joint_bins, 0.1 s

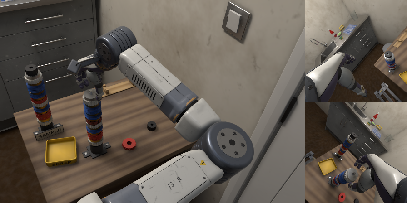R joints 78 70 -63 105 86 -69 6, 552 -319 286, 0 -1 -100, 88 48 0, 56, tips 15 11 124, 23 82 125, 6 83 126, -10 40 66, -22 39 59. L joints 101 11 -70 78 62 -97 60, 625 -7 418, 0 0 -100, -100 0 0, 96, tips 15 12 123, 21 -106 124, 4 -106 125, -13 -107 122, -28 -104 102. Torso joints 650. Base. Camera -76 -297 828, 69 -23 -68, -25 -97 7

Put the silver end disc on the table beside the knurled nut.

127 128 128 128 128 129 126 131 128 132 128 128 123 128 128 123 128 128 128 128 128 128 128 128 128 128 128 128 128 128 255 128 128 128 128 128 128 128 128 128 128 128 128 128 128 128 128 128 128 128
